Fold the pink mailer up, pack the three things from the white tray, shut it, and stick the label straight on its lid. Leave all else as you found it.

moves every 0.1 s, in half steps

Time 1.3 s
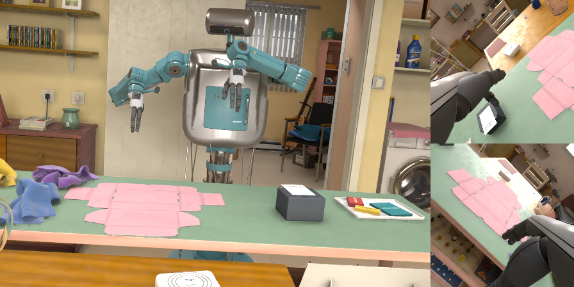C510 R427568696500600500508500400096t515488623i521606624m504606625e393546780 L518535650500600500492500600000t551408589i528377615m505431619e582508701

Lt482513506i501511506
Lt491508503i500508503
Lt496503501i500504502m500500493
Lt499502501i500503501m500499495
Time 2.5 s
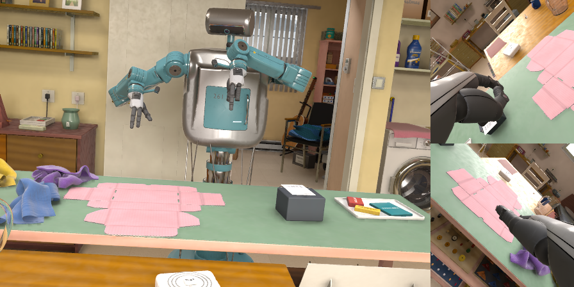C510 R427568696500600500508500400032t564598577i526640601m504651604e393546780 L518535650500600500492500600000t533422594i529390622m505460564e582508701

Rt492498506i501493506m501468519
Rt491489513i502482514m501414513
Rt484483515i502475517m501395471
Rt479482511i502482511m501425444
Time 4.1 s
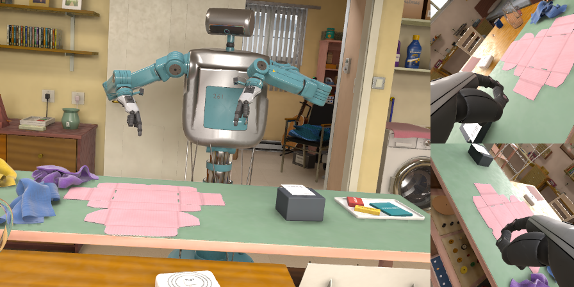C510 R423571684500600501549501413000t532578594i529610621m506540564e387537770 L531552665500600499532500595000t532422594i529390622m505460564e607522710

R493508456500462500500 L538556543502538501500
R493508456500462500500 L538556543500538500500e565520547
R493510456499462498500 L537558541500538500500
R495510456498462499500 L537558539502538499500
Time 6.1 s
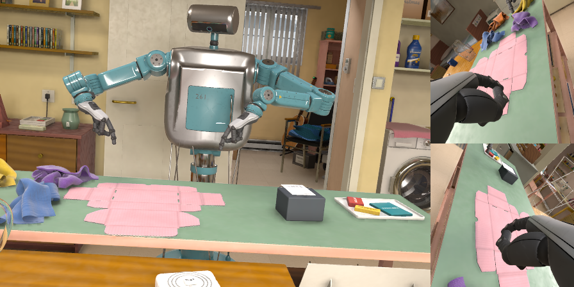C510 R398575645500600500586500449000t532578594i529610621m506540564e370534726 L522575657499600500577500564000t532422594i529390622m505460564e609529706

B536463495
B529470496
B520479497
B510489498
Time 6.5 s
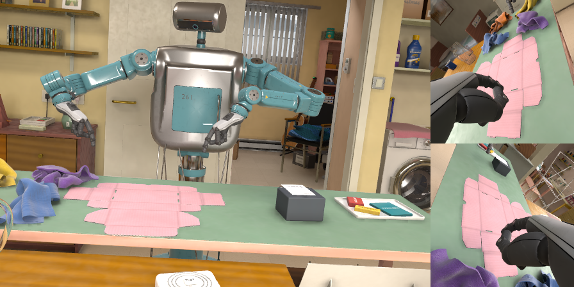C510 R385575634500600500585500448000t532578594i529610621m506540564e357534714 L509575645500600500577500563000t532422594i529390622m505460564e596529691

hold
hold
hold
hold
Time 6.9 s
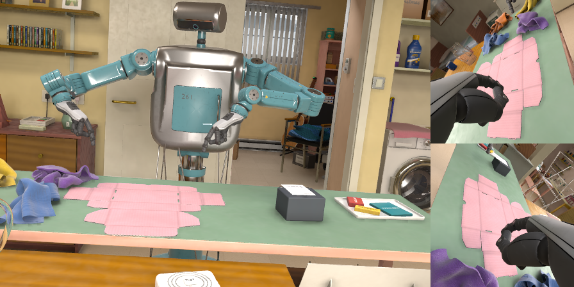C510 R385574634500600500585500448000t532578594i529610621m506540564e356534714 L510574645499600500577500563000t532422594i529390622m505460564e595529690

hold
hold
hold
E503500
E521501
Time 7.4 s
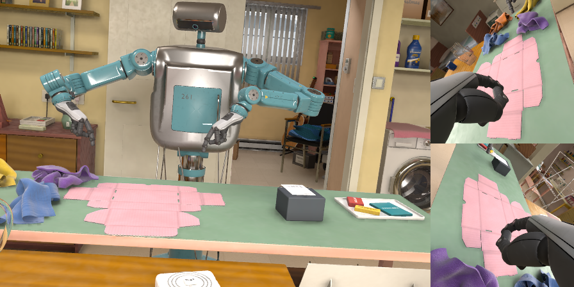C510 R385575634500600500585500448000t532578594i529610621m506540564e356534714 L509575645499600500578500563000t532422594i529390622m505460564e595529690

E548503
E572505
E578506
E561504
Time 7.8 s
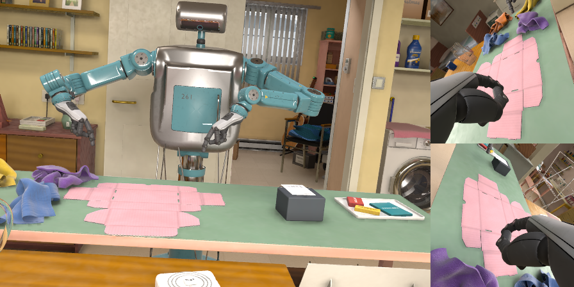C510 R385575634500600500585500448000t532578594i529610621m506540564e356534714 L509575645499600500578500563000t532422594i529390622m505460564e595529690

hold
hold
hold
hold
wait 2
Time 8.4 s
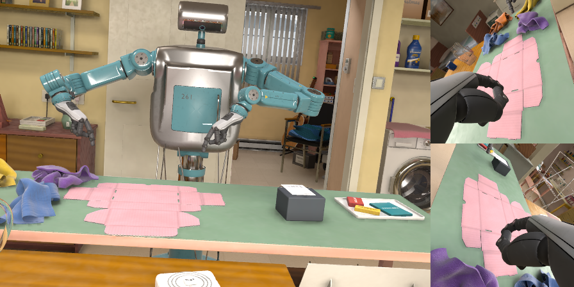C510 R385575634500600500585500448000t532578594i529610621m506540564e356534714 L509575645499600500578500563000t532422594i529390622m505460564e595529690

hold
R500506500 L500506500e496522504
R500520500e504528498 L500520500e492558508
R500532500e506546496 L500532500e488584509
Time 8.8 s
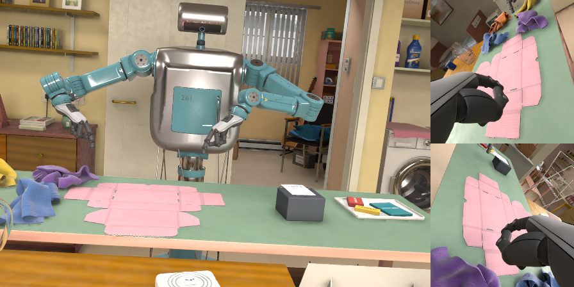C510 R385577634500600500585500448000t532578594i529610621m506540564e356537713 L510577645499600500577500563000t532422594i529390622m505460564e594534691

R500530498e506546496 L500530500e486584509
R500514500e504528498 L500514500e486562509
Le490532508
hold
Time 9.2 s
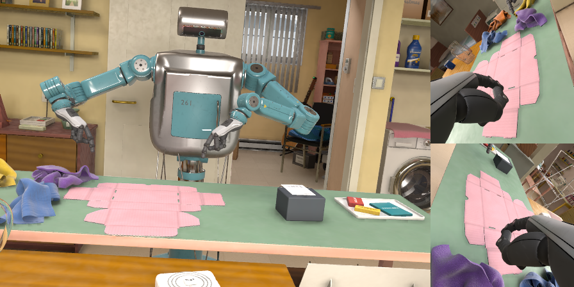C510 R385580634500600500585500448000t532578594i529610621m506540564e357543713 L509580645499600500578501563000t532422594i529390622m505460564e591547692

hold
hold
hold
R500522500 L500522500
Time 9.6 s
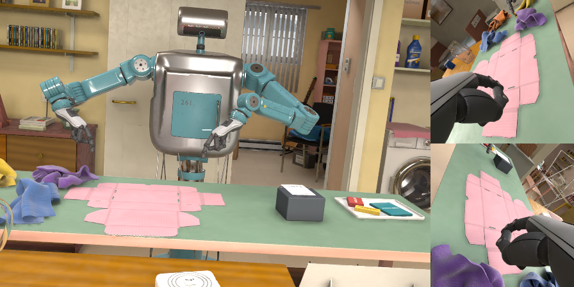C510 R385580634500600500585500448000t532578594i529610621m506540564e357543713 L509580645499600500577501563000t532422594i529390622m505460564e591547693

R500546498 L502546500
R502570498 L502572498
R502584498 L502584498
R502586498 L502586500
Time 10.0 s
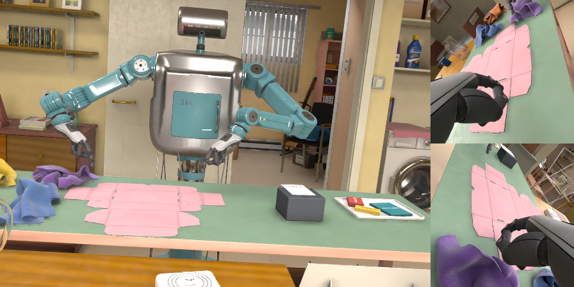C510 R385595634500600500585500448000t532578594i529610621m506540564e360548714 L510595645500600500577500563000t532422594i529390622m505460564e591552696

R502578498 L502578500
R502562500 L502564500
R500548500 L500548500
R500536500 L500536500
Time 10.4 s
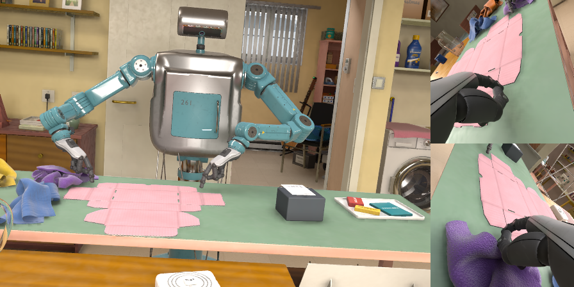C510 R386608634500600500585500448000t532578594i529610621m506540564e364554713 L510608645500600500578500563000t532422594i529390622m505460564e589557700

R500528498 L500528500
R500516500 L500516500500500498500
L500506500
hold
Ri500499501
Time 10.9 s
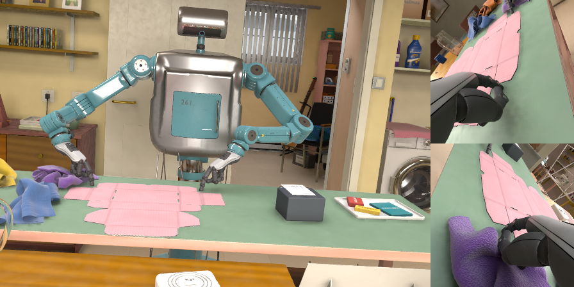C510 R386610633501600500585499448000t532578594i529611621m506540564e365555713 L510610645499600499578501563000t532422594i529390621m505460564e589558701

Li499501500
R506504500 L496504502502500498500
R518502503 L488502501
R524500505i500499500 L482502501
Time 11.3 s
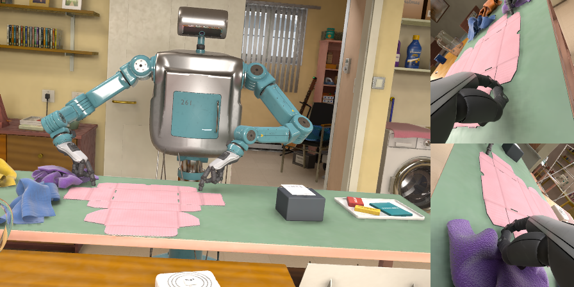C510 R388610634501600500585499448000t532578594i528610622m506540564e365555714 L509610645499600499578501563000t532422594i528390621m505460564e588559700

R522500503 L482502499
R514502503 L488502499i501500500
hold
Ri502502499 L496504500
hold
Ri503503499 Li502497499
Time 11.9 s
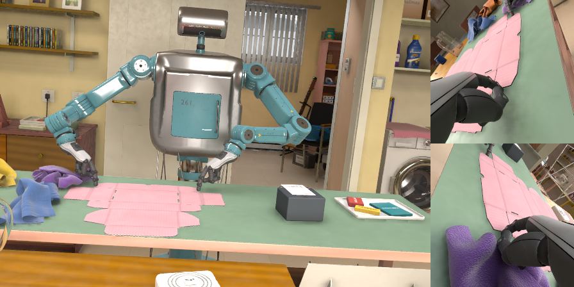C510 R390609634501600499585499447000t532578594i527607622m506540564e365556714 L507610644499600499577501563000t532422594i527393622m505460564e586559699

Ri503504499 Li503497499
Ri504504499 Li503496499
R504502502 L496502502
R506496502i504505498 L496496502i503495498
R506488502i504506498 L494488502i504494498
R508478502 L492478502i504493497
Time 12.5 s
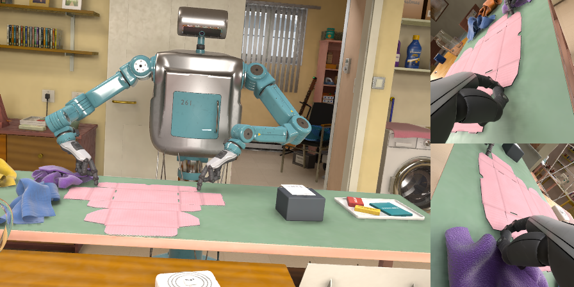C510 R390608634500600500585500447000t532578594i528607623m506540564e364555714 L507608645500600500577500564000t532422594i528394623m505460564e586559699

R508472500500498500500 L490470500i504492497
R514468501i503506497 L486466499
R518466501 L480464499i503491496
R524466503i503507497 L474464499i503490496
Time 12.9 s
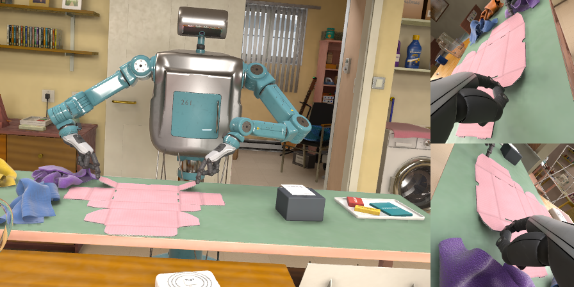C510 R392602634500600500585500448000t532578594i528605623m506540564e363553714 L505602644500600500577500564000t532422594i528395623m505460564e586558697

R522472503i504510496 L476470499i503489496
R500494502i504511496 L498494502i504488495
R476520499i504512495 L522518503i504487495
R472544497i502509496 L530542503i502493496
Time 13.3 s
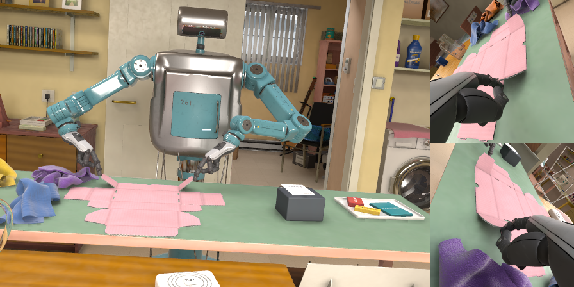C510 R390602634500600500585500448000t532578594i532615619m506540564e362553714 L506602645500600500577500563000t532422594i532383619m505460564e586557697

R484552497 L518552503i501496498
R500534500i498496502 L500534500i498504502
R512506503i497493503 L486506499i497506503
R520484503i498496502 L480482497
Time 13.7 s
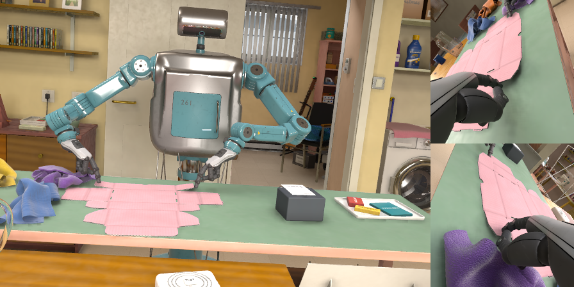C510 R391607634500600500586500448000t532578594i530612620m506540564e364555714 L506607645500600500578500563000t532422594i530387620m505460564e586559699

R522474503i498496502 L478474497i498505502
R522472501i499498501 L476472497
R526474501 L474472497i500502501
R530476503 L470476497
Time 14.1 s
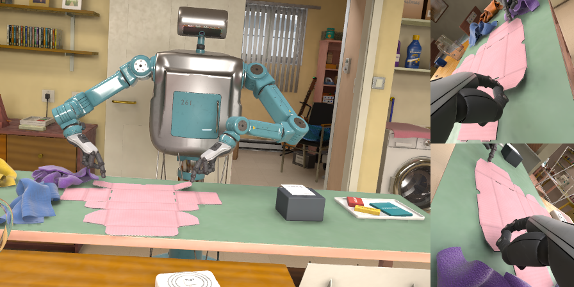C510 R396601634500600500586500448000t532578594i528610621m506540564e363554714 L501601644500600500578500563000t532422594i529390622m505460564e583559695

R532480503 L468480499
R542486504 L458488498
R552494506 L448494496
R550500506 L450500494
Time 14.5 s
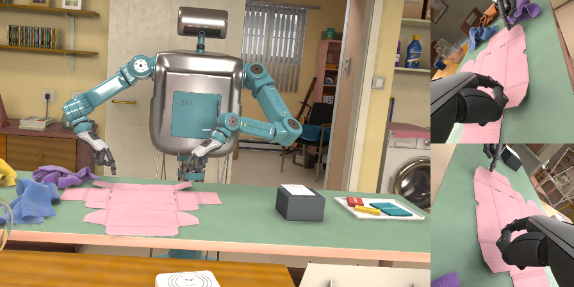C510 R405599636500600500586500448000t532578594i528610621m506540564e364555714 L491599643500600500578500563000t532422594i529390622m505460564e576560691

R542506504 L458504496e467504480
R538512502 L464512496
R534520502 L466520496
R528524503 L470526497
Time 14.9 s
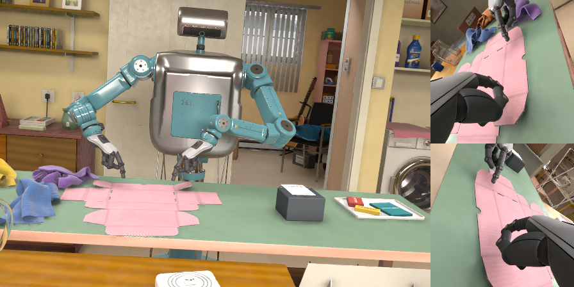C510 R413602636500600500586500448000t532578594i528610621m506540564e367558713 L484602642500600500578500563000t532422594i529390622m505460564e569561688

R524528503 L476528499
R518530503 L482530499
R512530501 L488528497
R506518500 L494518500
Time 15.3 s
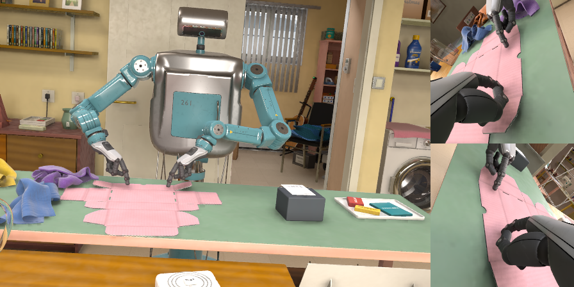C510 R416608636500600500586500448000t532578594i528610621m506540564e369561713 L481608642500600500578500563000t532422594i529390622m505460564e565564688

R502504500 L498504502
R492482500 L508482502
R480464499 L520464501
R464458496 L536458502
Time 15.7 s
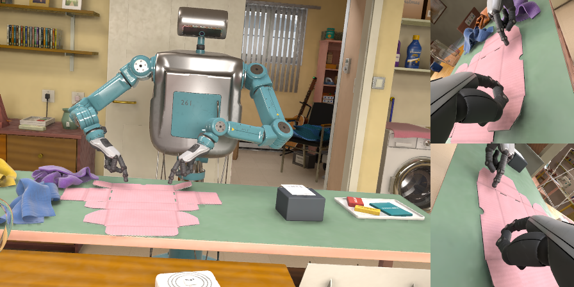C510 R413603636500600500586500448000t532578594i528610621m506540564e368559713 L483603643500600500578500563000t532422594i529390622m505460564e566563688

R452462496 L550464504
R442476493 L558476507
R440490489 L558490501
R459502472 L543502480
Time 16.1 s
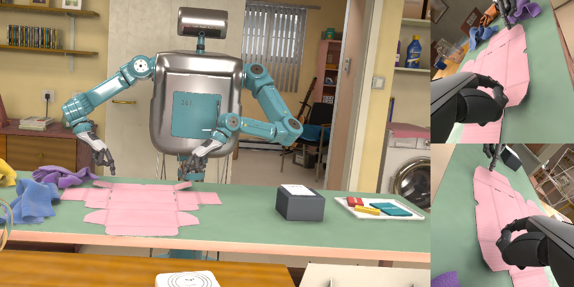C510 R402599634500600500586500448000t532578594i528610621m506540564e364554714 L495599643500600500578500563000t532422594i529390622m505460564e576560691

R484508451 L526506455
R497512428 L519510429
R498514410 L520514413
R496516402 L522516405
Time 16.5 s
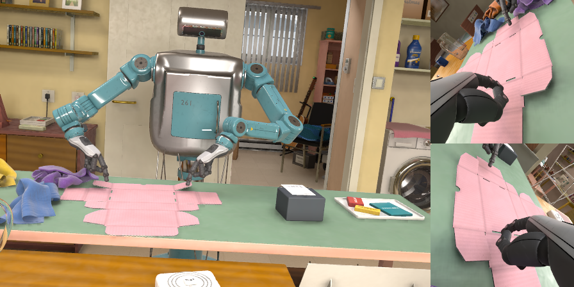C510 R401602619501600500586500448000t532578594i528610621m506540564e371556701 L499602628500600501578500563000t532422594i529390622m505460564e575557687

R496518406 L522518409
R497524430 L517526431
R498534458 L512534458
R499536482 L505536482
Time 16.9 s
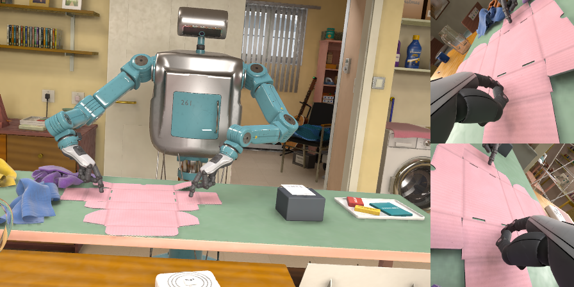C510 R400607606500600500586500448000t532578594i528610621m506540564e381554686 L502608615500600501578500563000t532422594i529390622m505460564e569555682

R498532494 L500532494
R498520498 L500520500
R500514500
hold
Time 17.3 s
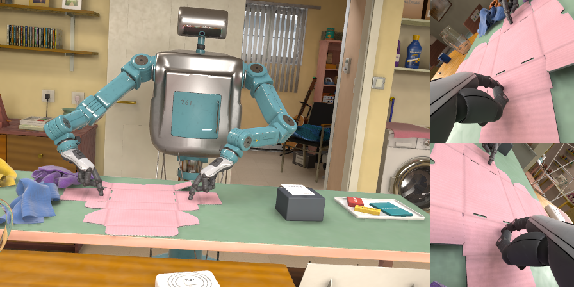C510 R400609606502600499586498448000t532578594i529611621m506540564e383554685 L502609615498600499578502563000t532422594i529390622m505460564e569556683

hold
hold
R508512502i499499501 L508512504
R518512507 L518512507i499500499
R532512511i500499500 L532512509
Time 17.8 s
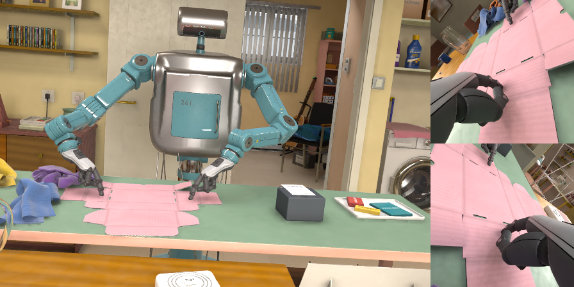C510 R401609606502600499585497448000t532578594i528610622m506540564e383555686 L503610615498600499578502563000t532422594i530387620m505460564e570557684

R545512518i501500500 L545510514i499504501e533492514
R559512523 L559508519502502496500i499503501
R567510529i502498500 L569506521i499504502
R573510531 L575508521
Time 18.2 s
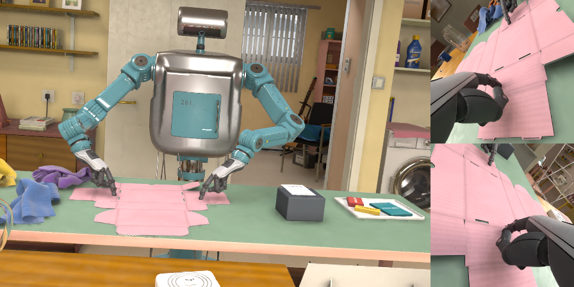C510 R412610609502600499585498448000t532578594i528612621m506540564e383559690 L514610618499600499578502562000t532422594i529384618m505460564e578555688

R575510533 L577506522i499506503
R577510534i502497501 L577506520
R574510535504500504500i502496502 L575506519i499508504
R569510533 L571508517i499508504
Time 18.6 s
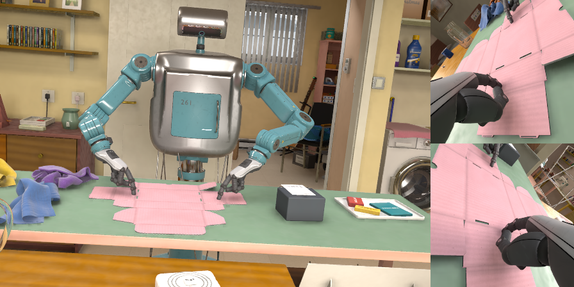C510 R427609615501600499585498447000t532578594i528611621m506540564e384563694 L529610622499600499578502562000t532422594i529385619m505460564e588553695

R563510533504500502500i502496502 L565508517i498510504
R553512528i502497501 L555508513i498511504
R541512524 L544508510504502496500i498512504
R525512519504500504500 L530510505i498512504
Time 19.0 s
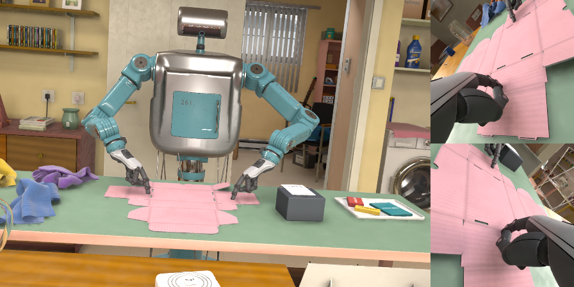C510 R437609620502600499585498447000t532578594i529609621m506540564e386566696 L539610624498600499579502562000t532422594i529388620m505460564e594551699

R513512515i502498501 L516510501i498512504
Li498512504
Li498512504
L506512502
hold
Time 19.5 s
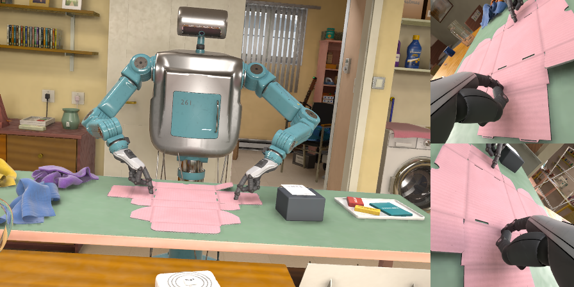C510 R439609621502600499584497446000t532578594i529610621m506540564e387567697 L540610624498600499579503561000t532422594i530390621m505460564e594551699

Li497511504
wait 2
R502482506 L506484504i497510503
R502450508i501497501 L508454504i497509503
R494416510i500499501 L504420510i498509502
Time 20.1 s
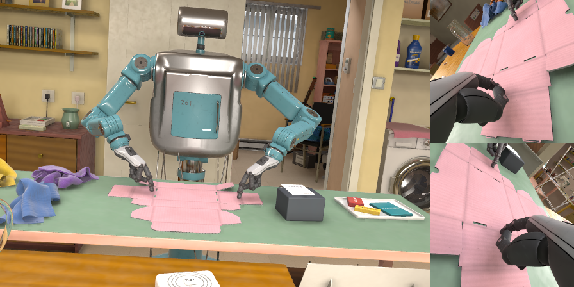C510 R439605622501600500585499447000t532578594i530608622m506540564e386566696 L541606624499600500579501561000t532422594i527399624m505460564e596549699

R481408523i499501500 L501408526i501495498
R458438550i499502499 L503436562i502492497e546460536
R438476577 L508474594i502491497
R428498591 L507498612i501494498
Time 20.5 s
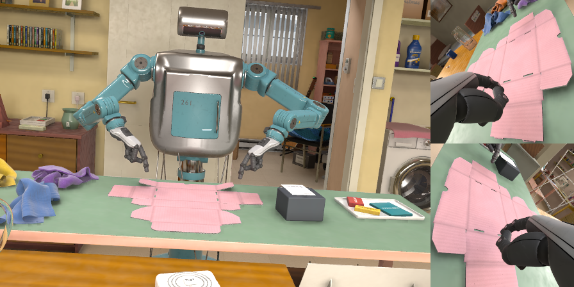C510 R431592631500600500585500447000t532578594i529609622m506540564e375561702 L542593635500600500579500562000t532422594i528393622m505460564e605541706

R430504589 L507504610
R445524568 L504524582
R466542545 L502544552
R485556521 L499556524
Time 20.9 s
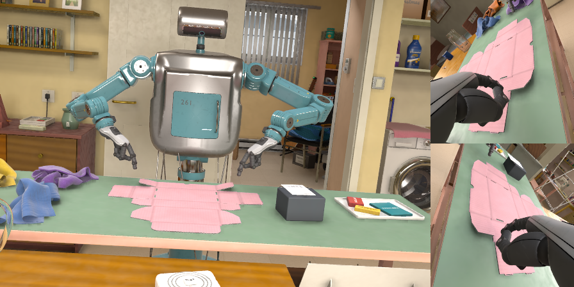C510 R420596646500600500585500447000t532578594i529610621m506540564e364556719 L543597653500600500579500562000t532422594i529390621m505460564e611538718

R498558506 L500558508
R504558502 L498556500
R506550500 L496550498
R514528501 L486532499
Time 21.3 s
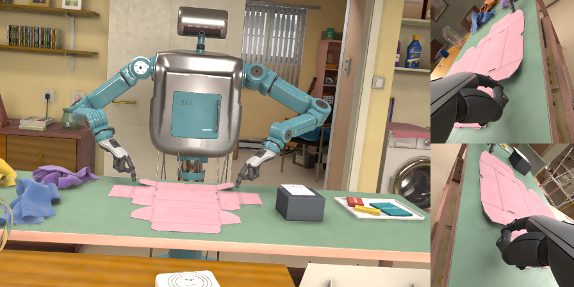C510 R420608647500600500585500447000t532578594i529610621m506540564e366560721 L543608654500600500579500561000t532422594i529390621m505460564e609542719

R522504501 L478510499
R526482501 L476488499
R524470501 L478474499
R526466501 L474466499
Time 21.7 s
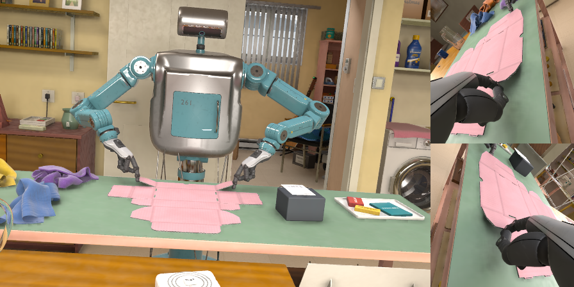C510 R424606647500600500585500447000t532578594i528606623m506540564e367561720 L538607654500600500579500562000t532422594i527392622m505460564e608544717

R530468501500498500500i501504499 L468464499500500500500i502498499
R536474502 L462466496i502497499
R538478502i502506498 L456472496i503496498
R546484504 L450482496
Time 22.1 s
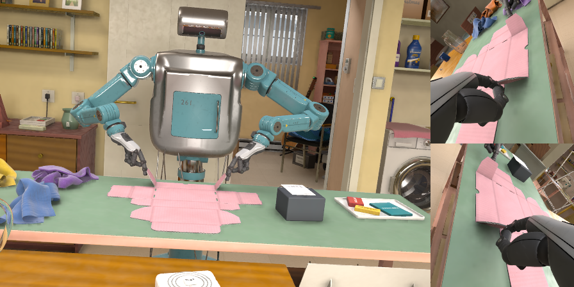C510 R431600647500600500585500447000t532578594i528609622m506540564e369562716 L531600653500600500579500562000t532422594i529391622m505460564e606546713

R554494504 L444492497i501497499
R552502502i501502499 L448500498
R544506502e533526487 L456504498
R538512502 L464512498
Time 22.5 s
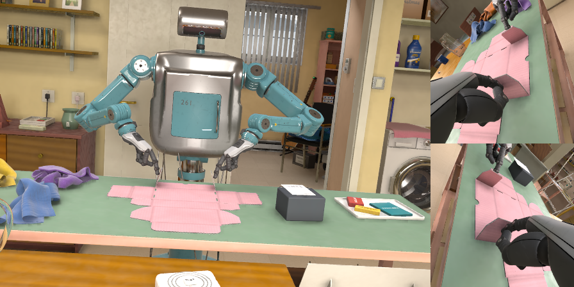C510 R441599648500600500585500447000t532578594i529611621m506540564e375566713 L521599653500600500579500562000t532422594i529390621m505460564e599552708

R534520502i501501499 L468520499
R528524501 L472526499
R524528501 L476528499
R518530501 L480530499i500500499
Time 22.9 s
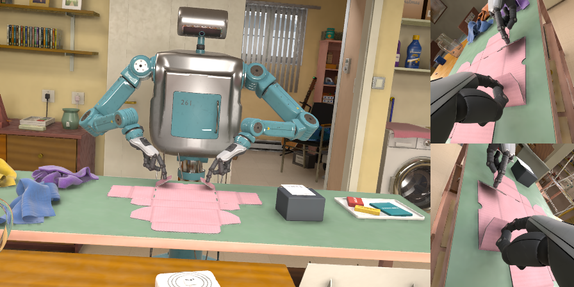C510 R447604648500600500585500447000t532578594i530611620m506540564e380570712 L515604652500600500579500562000t532422594i529389621m505460564e595556706

R512530503i499500500 L486530499
R506520502 L492520500
R502508500 Li500501500
Ri500499501 Li500499500
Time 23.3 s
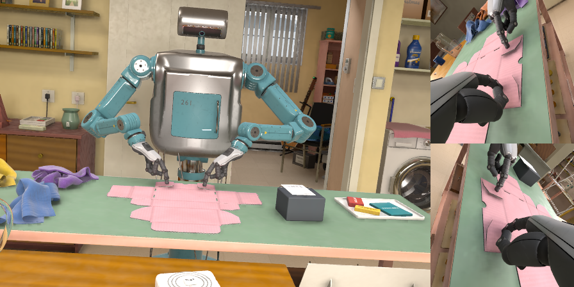C510 R449608649500600500585499447000t532578594i529611620m506540564e381571713 L513608652499600500579501562000t532422594i529390620m505460564e593558706

hold
Ri500499501
Li501500501
Li501501501
R494494500 L506494500
R486476499 L514476501e514480495
